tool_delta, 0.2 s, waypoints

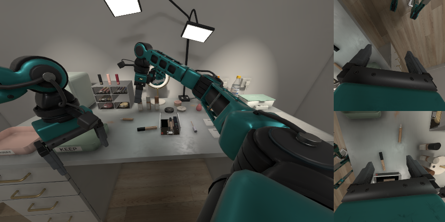R -149 204 537, -26 96 9, -18 -14 97, 91. L -222 247 210, 2 100 1, -57 2 -82, 94. Camera 405, 0 48 88, 100 0 0

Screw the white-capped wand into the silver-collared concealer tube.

R513515529498503506463 L495487499508505465461
